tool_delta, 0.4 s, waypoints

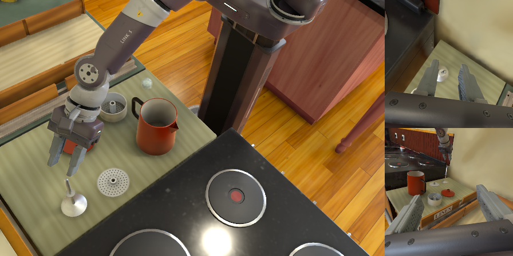R -164 648 1034, -3 7 -100, -94 -33 0, 94. L -174 706 367, -28 81 -51, -91 -6 41, 36. Base. Camera 930, 12 81 57, 99 -15 0

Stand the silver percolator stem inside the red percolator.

R500500500500500500500 L484509508504498505500
